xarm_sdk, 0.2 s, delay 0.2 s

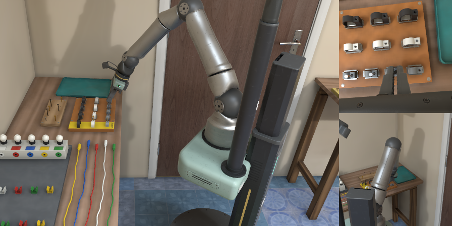R 609 5 57, 32 27 -91, 60 -80 -3, 5. Base. Camera -283 1067 866, 40 -75 -53, -85 -52 8
arm.set_servo_cartesian([608.5, 5.5, 56.6, -178.2, -25.0, 36.1])
arm.set_gripper_position(39)
base.move(0.0, 0.0, 0.0)

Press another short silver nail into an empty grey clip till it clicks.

arm.set_servo_cartesian([607.1, 5.3, 46.2, -178.7, -24.9, 36.2])
arm.set_gripper_position(1)
base.move(-0.2, -0.1, 0.0)
